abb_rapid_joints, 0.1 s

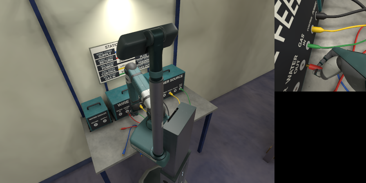R joints 24 55 127 -26 120, 474 -160 927, 75 24 -61, -39 -58 -71, 5, tips 18 32 124, 16 60 126, 7 45 62. Torso joints 840. Base. Camera -307 553 1977, 54 -60 -59, -78 -61 -10
MoveAbsJ [23.9,55.2,127.1,-25.9,119.8], vmax, fine, tool0;
g_MoveTo 5.1;
Set_thumb [18.2,32.4,124.5];
Set_index [15.5,59.5,126.0];
Set_middle [6.7,45.5,61.9];
Set_torso [839.7];
Set_base [0.0,0.0,0.0];

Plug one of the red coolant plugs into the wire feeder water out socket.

MoveAbsJ [24.0,55.2,127.1,-25.9,119.8], vmax, fine, tool0;
g_MoveTo 0.0;
Set_thumb [19.8,49.0,119.3];
Set_index [18.4,42.4,119.9];
Set_middle [6.7,45.5,62.9];
